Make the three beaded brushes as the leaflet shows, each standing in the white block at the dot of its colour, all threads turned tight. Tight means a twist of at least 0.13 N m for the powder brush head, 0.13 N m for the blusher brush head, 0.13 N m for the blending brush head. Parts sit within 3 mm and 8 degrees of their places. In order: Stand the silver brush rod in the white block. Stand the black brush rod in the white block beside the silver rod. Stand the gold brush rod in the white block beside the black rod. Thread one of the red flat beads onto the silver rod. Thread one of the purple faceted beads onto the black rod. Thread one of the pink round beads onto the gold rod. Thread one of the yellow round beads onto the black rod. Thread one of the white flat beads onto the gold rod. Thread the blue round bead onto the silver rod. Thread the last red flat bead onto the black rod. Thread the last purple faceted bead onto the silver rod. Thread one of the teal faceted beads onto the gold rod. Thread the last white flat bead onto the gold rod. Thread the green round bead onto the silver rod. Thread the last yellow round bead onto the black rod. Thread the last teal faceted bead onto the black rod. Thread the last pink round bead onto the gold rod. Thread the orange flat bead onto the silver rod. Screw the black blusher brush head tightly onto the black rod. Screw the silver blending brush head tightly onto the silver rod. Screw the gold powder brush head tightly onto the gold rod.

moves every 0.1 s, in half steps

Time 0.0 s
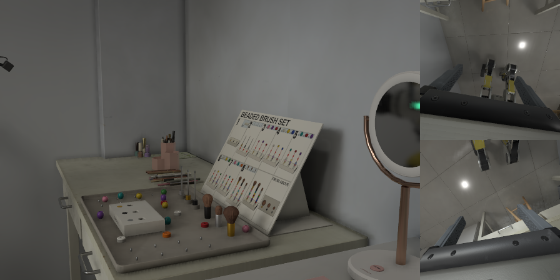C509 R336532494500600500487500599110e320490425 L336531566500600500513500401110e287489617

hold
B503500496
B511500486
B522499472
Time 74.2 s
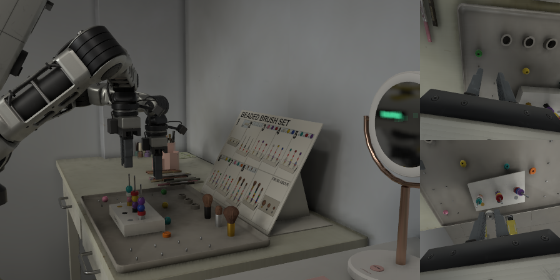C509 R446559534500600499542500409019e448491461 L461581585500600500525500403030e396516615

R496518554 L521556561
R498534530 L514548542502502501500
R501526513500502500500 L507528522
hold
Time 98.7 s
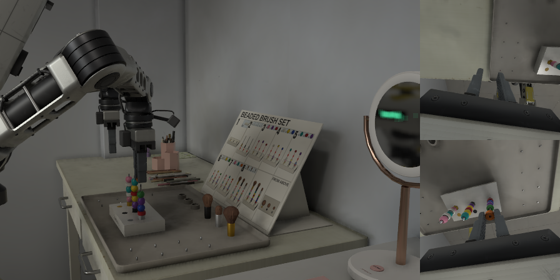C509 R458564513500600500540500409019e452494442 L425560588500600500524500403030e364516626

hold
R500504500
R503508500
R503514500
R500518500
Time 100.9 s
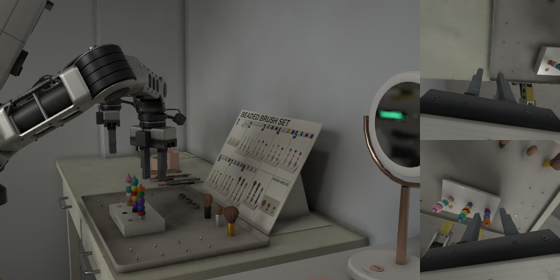C509 R467565518500600499588500452040e456500447 L425560588500600500524500403030e364516626

R549512527500400500500e516536529
R551512529501400498500e514534532
R548514529501400498500e513534534
R548516529500400500500
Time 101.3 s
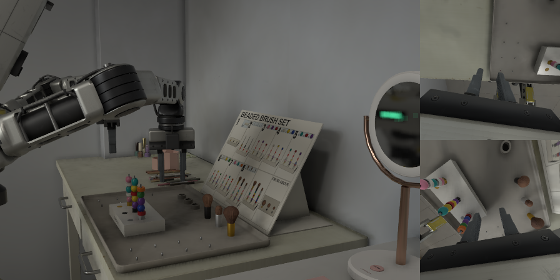C509 R476567523500600500599500515040e459508454 L425560588500600500524500403030e364516626

R549516527500400500500
R548518526500400500500
R546518528501402498500
R546520528501402498500
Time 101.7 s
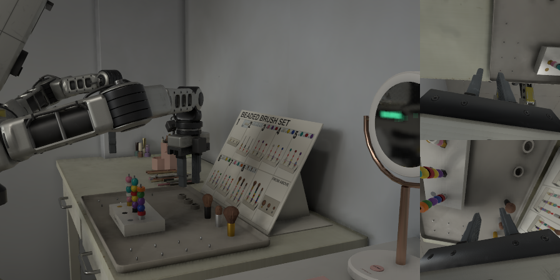C509 R487571529500600500563500578040e461516463 L425560588500600500524500403030e364516626

R545522527500400500500
R542522524498400499500
R532520517501400498500
R521518512501406498500
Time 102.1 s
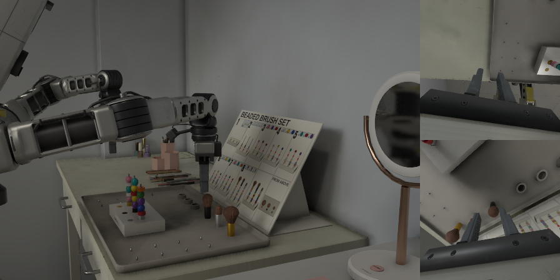C509 R497576534500600500485500599040e460523472 L425560588500600500524500403030e364516626

R511512505500440500500
hold
hold
R500500500501500498500
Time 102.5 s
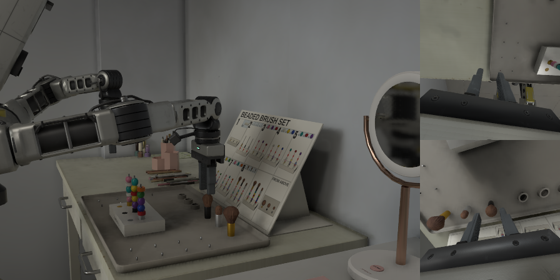C509 R498577535500600500460500592040e459524474 L425560588500600500524500403030e364516626

hold
hold
R502524504
R503550507
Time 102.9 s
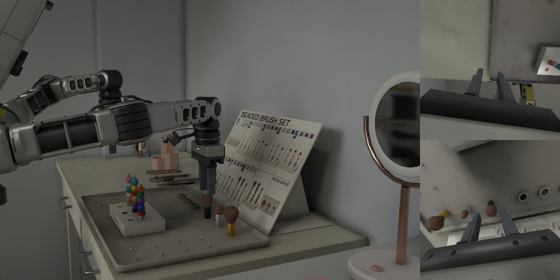C509 R498579535500600500460500592040e460525474 L425560588500600500524500403030e364516626

R502560504
R502552501
R500540500
R498528499
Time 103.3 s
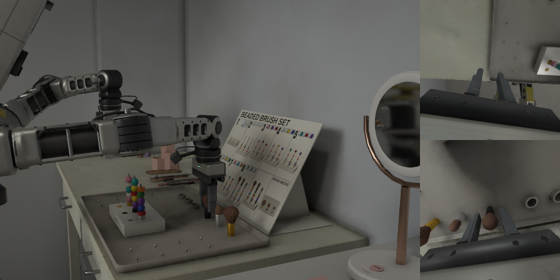C509 R499590536500600500460500592040e460531475 L425560588500600500524500403030e364516626

R500514500
hold
hold
hold
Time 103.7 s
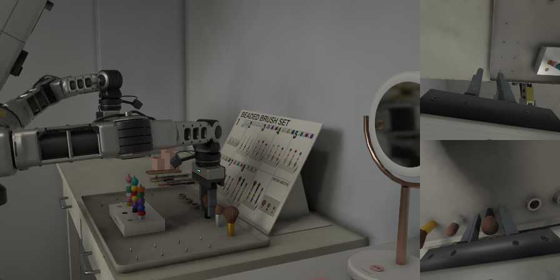C509 R499592536500600500460500592040e460532475 L425560588500600500524500403030e364516626

R500498500500500500460
hold
R500500500
hold
R498482499500496500500
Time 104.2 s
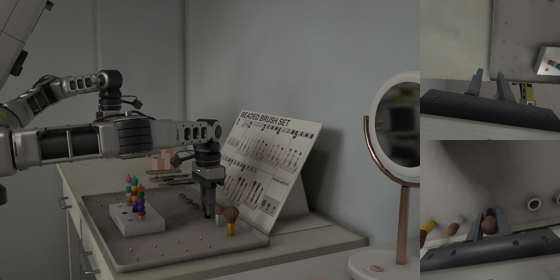C509 R499592536500600500460500592026e460532475 L425560588500600500524500403030e364516626

R498448499500490500500
R482422497500482500500e499448487
R453418491499470502500e503442465
R428426484499464502500
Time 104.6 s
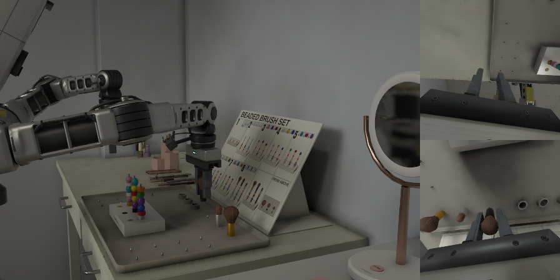C509 R496580535500600500450500587026e460523471 L425560588500600500524500403030e364516626

R413438481499462502500
R406448480499460502500
R402452480499460502500
R402454480499462502500
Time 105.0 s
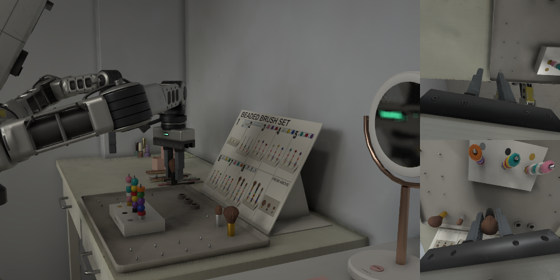C509 R474566531500600500425500566026e461514460 L425560588500600500524500403030e364516626

R400458478499462502500
R409468480499462502500
R422484482499460502500
R446498489499470502500e499492492
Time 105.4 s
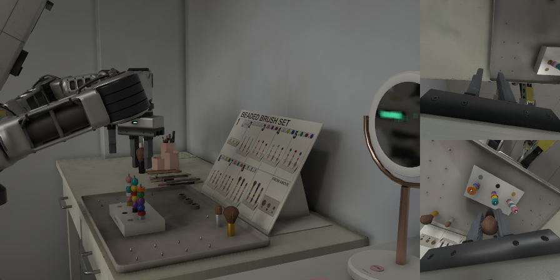C509 R457559527501600500411501546026e460510455 L425560588500600500524500403030e364516626

R476502495502486501500
hold
hold
hold
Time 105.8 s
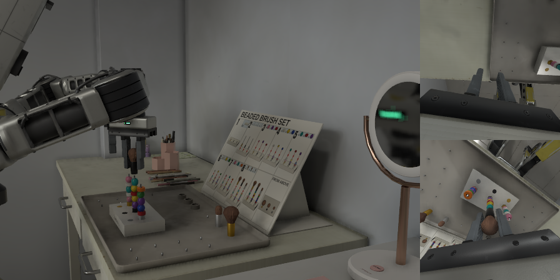C509 R452560526500600500407500536026e460510454 L425560588500600500524500403030e364516626

R499502502
R499506502
R500510500
R500510500
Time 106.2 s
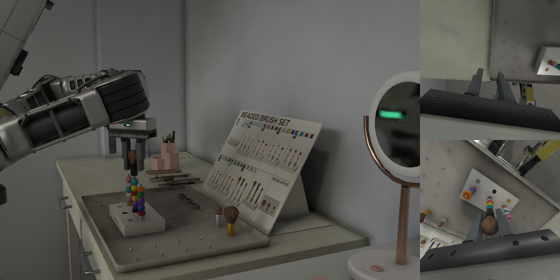C509 R452561526500600500407500536026e460510455 L425560588500600500524500403030e364516626

R500510500
R500508500499506502500
R500504500499542502500
R500502500500582500500
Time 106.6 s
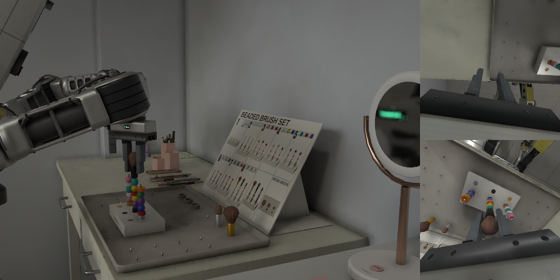C509 R452562526500600500412500548026e460510455 L425560588500600500524500403030e364516626

R500502500500602500500e491478499
R500502500500606500500
R500502500500606500500
R500502500500606500500
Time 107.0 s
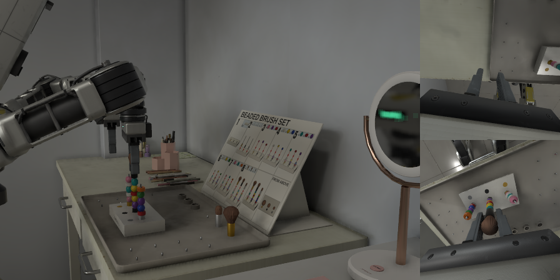C509 R452562526500600500480500598026e458506455 L425560588500600500524500403030e364516626

R500502500500606500500e488474499
R500502500500604500500
R500502500500604500500
R500502500500606500500e484474501
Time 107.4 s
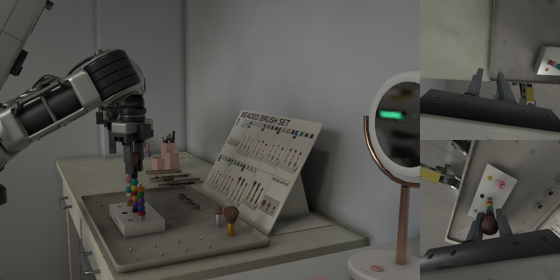C509 R452562526500600500555500583026e456501455 L425560588500600500524500403030e364516626

R500502500500606500500
R500500500500606500500
R500500500500606500500
R500500500500604500500e479470505
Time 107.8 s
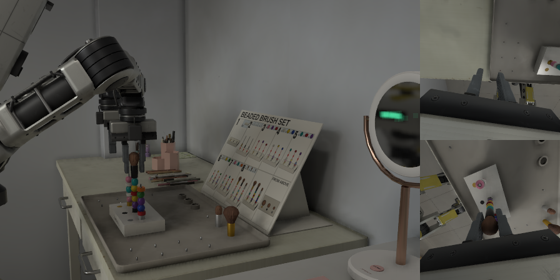C509 R452562526500600500598500519026e453495455 L425560588500600500524500403030e364516626

R500500500500604500500
R500500500500606500500
R500500500500606500500
R500500500500604500500e473468510
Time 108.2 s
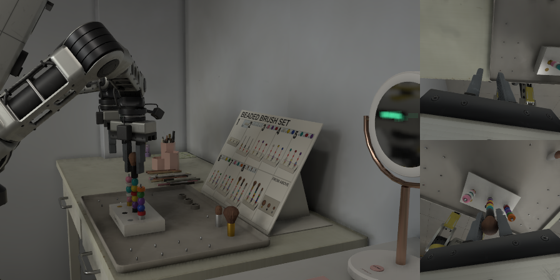C509 R452562526500600500583500444026e448489456 L425560588500600500524500403030e364516626

R500500500500604500500
R500500500500606500500
R500500500500606500500
R500500500500604500500
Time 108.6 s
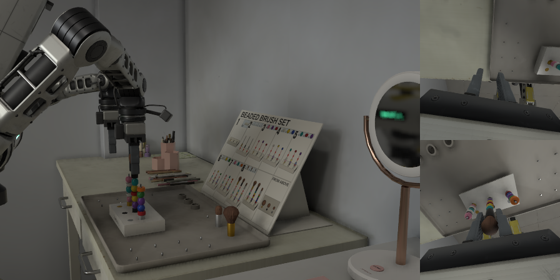C509 R452562526500600500519500402026e442483459 L425560588500600500524500403030e364516626

R499500502500604500500e462470520
R499500502500606500500
R500500500500606500500e475482514
R500500500500604500500e491494506
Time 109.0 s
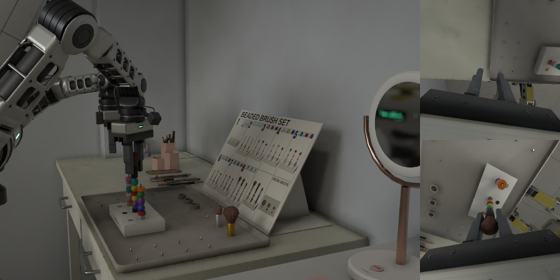C509 R452562526500600500444500417026e435477463 L425560588500600500524500403030e364516626

R500500500500604500500e488494506
R500500500500598500500
R500500500500562500500
hold
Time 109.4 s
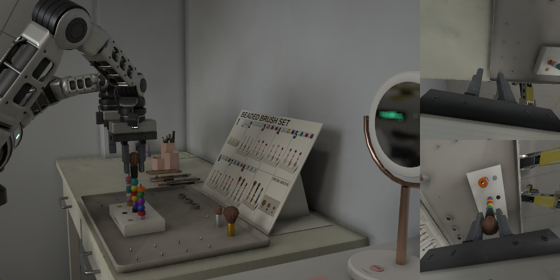C509 R452562526500600500408500460026e431476465 L425560588500600500524500403030e364516626

R500500500500504500500
hold
hold
R500500500500454500510
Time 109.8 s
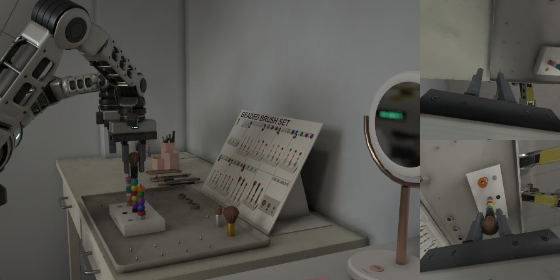C509 R452562526500600500408500461026e431475465 L425560588500600500524500403030e364516626

R500500500500408500508
R501502498500390500500
R500500500500388500500
R500500500500388500500
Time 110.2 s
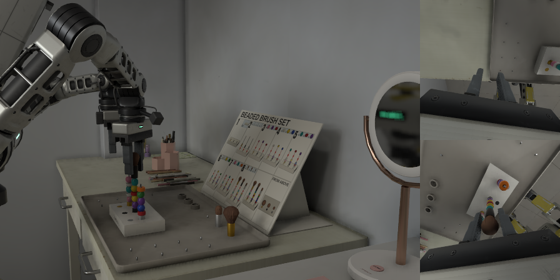C509 R452562526500600500469500405034e439481460 L425560588500600500524500403030e364516626

R500500500500390500500
R500502500500390500500
R500500500500390500500e529528491
R500500500500390500500
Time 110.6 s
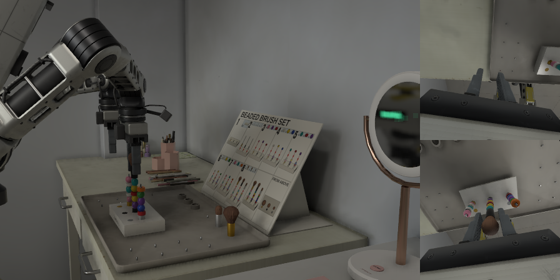C509 R452562526500600500540500408034e447488457 L425560588500600500524500403030e364516626

R500500500500388500500
R500502500500388500500
R500500500500390500500e518526495
R500500500500390500500
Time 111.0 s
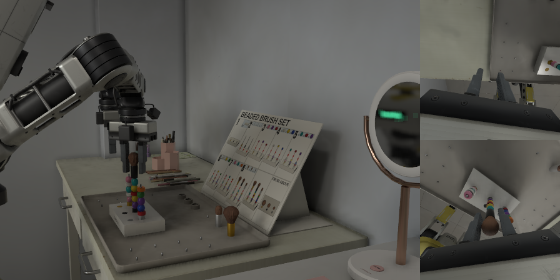C509 R452562526500600500597500478034e452494455 L425561588500600500524500403030e364516626

R500500500500390500500
R500500500500388500500
R500500500500388500500e514524498
R500500500500390500500
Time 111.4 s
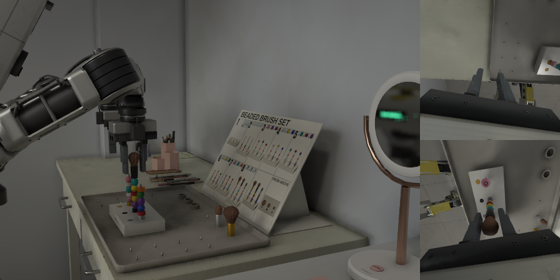C509 R452562526500600500582500557034e456500455 L425560588500600500524500403030e364516626

R500500500500390500500
R500502500500388500500
R500502500500388500500e510522500
R500500500500390500500
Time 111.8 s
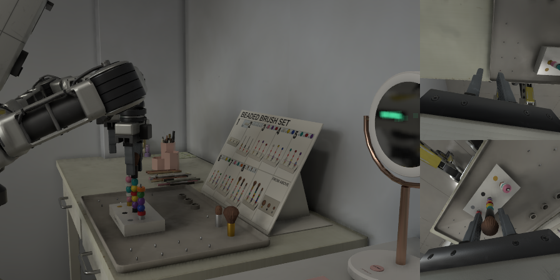C509 R452562526500600500513500599034e458506454 L425560588500600500524500403030e364516626

R499500502500390500500
R500500500498388499500
R500500500498388499500e508520503
R500500500499390502500
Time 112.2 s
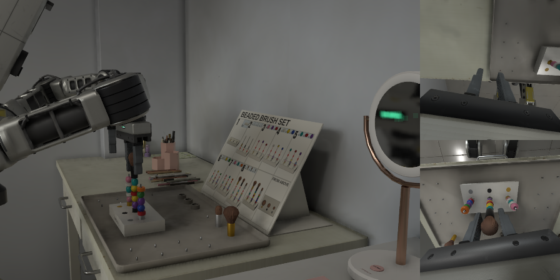C509 R452562526500600500436500577034e460511455 L425560588500600500524500403030e364516626

R500500500499390502500e506518502
R500502500500388500500
R500500500500396500500
R500500500500434500500
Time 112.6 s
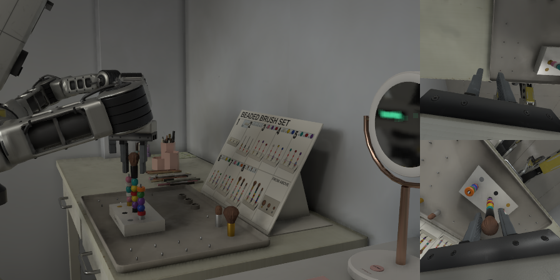C509 R452562526500600500401500511034e462515455 L425560588500600500524500403030e364516626

hold
hold
hold
R500500500500546500466e496486499
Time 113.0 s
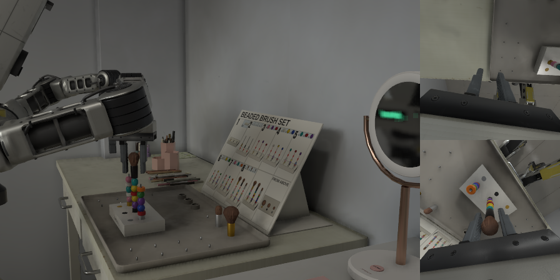C509 R452562526500600500401500510033e462516455 L425560588500600500524500403030e364516626

R500500500500592500500
R500500500500610500500
R500500500500610500500
R500500500500610500500e492476497
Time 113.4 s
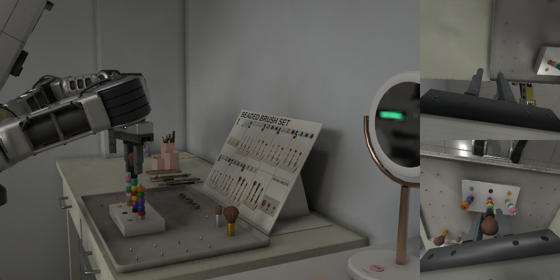C509 R452562526500600500439500579026e461512455 L425560588500600500524500403030e364516626

R500500500500612500500
R500500500500612500500
R500500500500610500500
R500500500500610500500e488474499
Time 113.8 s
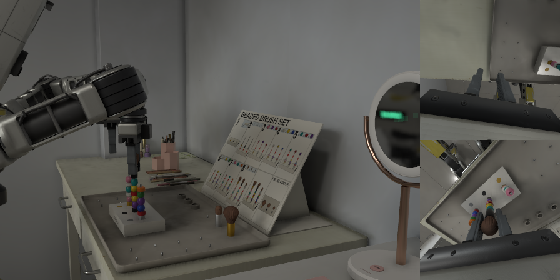C509 R452562526500600500517500599026e459507454 L425560588500600500524500403030e364516626

R500500500500610500500
R500500500500612500500
R500500500500612500500
R500500500500610500500e485470504
